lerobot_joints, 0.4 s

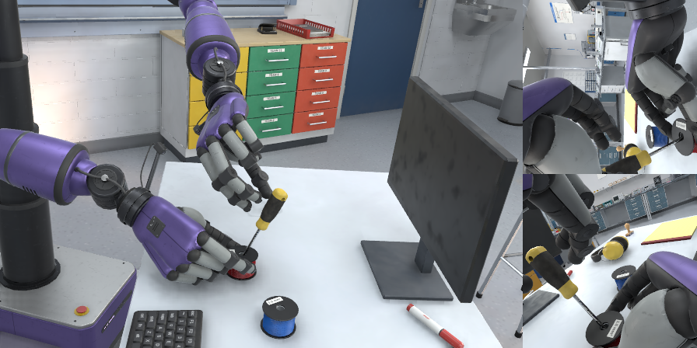R joints 4 7 -6 77 -45 -17 120, 858 -364 40, 73 43 -53, 55 -83 10, 33, tips 26 41 217, 26 123 219, 11 79 109, -18 75 98, -39 73 89. L joints 62 -6 -97 49 -24 0 38, 873 -329 191, 74 -31 -60, 22 95 -21, 56, tips 26 -41 218, 42 -123 220, 11 -123 219, -17 -70 116, -37 -68 104. Torso joints 703. Camera 1075 -1304 722, -18 88 -44, 97 23 8
{"right_j1.pos": 3.6, "right_j2.pos": 6.6, "right_j3.pos": -6.3, "right_j4.pos": 77.0, "right_j5.pos": -44.6, "right_j6.pos": -17.1, "right_j7.pos": 120.3, "right_grip.pos": 20, "right_thumb_x.pos": 25.9, "right_thumb_y.pos": 41.1, "right_thumb_z.pos": 217.0, "right_index_x.pos": 25.9, "right_index_y.pos": 122.7, "right_index_z.pos": 218.9, "right_middle_x.pos": 11.1, "right_middle_y.pos": 78.7, "right_middle_z.pos": 109.5, "right_ring_x.pos": -17.8, "right_ring_y.pos": 75.4, "right_ring_z.pos": 98.2, "right_little_x.pos": -38.6, "right_little_y.pos": 73.0, "right_little_z.pos": 89.4, "left_j1.pos": 61.6, "left_j2.pos": -6.2, "left_j3.pos": -96.7, "left_j4.pos": 49.5, "left_j5.pos": -24.1, "left_j6.pos": -0.4, "left_j7.pos": 38.0, "left_grip.pos": 33, "left_thumb_x.pos": 26.4, "left_thumb_y.pos": -40.9, "left_thumb_z.pos": 218.0, "left_index_x.pos": 41.8, "left_index_y.pos": -122.9, "left_index_z.pos": 219.7, "left_middle_x.pos": 11.0, "left_middle_y.pos": -123.0, "left_middle_z.pos": 219.2, "left_ring_x.pos": -17.4, "left_ring_y.pos": -70.3, "left_ring_z.pos": 115.8, "left_little_x.pos": -37.3, "left_little_y.pos": -68.5, "left_little_z.pos": 104.4, "t1.pos": 702.9}

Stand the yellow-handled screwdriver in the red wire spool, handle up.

{"right_j1.pos": 3.5, "right_j2.pos": 6.6, "right_j3.pos": -6.2, "right_j4.pos": 77.0, "right_j5.pos": -44.7, "right_j6.pos": -17.1, "right_j7.pos": 120.3, "right_grip.pos": 11, "right_thumb_x.pos": 28.2, "right_thumb_y.pos": 66.2, "right_thumb_z.pos": 211.0, "right_index_x.pos": 29.9, "right_index_y.pos": 97.7, "right_index_z.pos": 212.8, "right_middle_x.pos": 11.1, "right_middle_y.pos": 78.5, "right_middle_z.pos": 109.4, "right_ring_x.pos": -18.2, "right_ring_y.pos": 76.0, "right_ring_z.pos": 97.8, "right_little_x.pos": -37.2, "right_little_y.pos": 72.2, "right_little_z.pos": 89.9, "left_j1.pos": 62.7, "left_j2.pos": -6.4, "left_j3.pos": -98.0, "left_j4.pos": 49.6, "left_j5.pos": -21.4, "left_j6.pos": -2.6, "left_j7.pos": 40.7, "left_grip.pos": 33, "left_thumb_x.pos": 26.5, "left_thumb_y.pos": -40.8, "left_thumb_z.pos": 218.0, "left_index_x.pos": 41.8, "left_index_y.pos": -123.0, "left_index_z.pos": 219.7, "left_middle_x.pos": 10.9, "left_middle_y.pos": -123.1, "left_middle_z.pos": 219.2, "left_ring_x.pos": -17.5, "left_ring_y.pos": -70.4, "left_ring_z.pos": 115.8, "left_little_x.pos": -37.0, "left_little_y.pos": -68.8, "left_little_z.pos": 104.2, "t1.pos": 702.9}
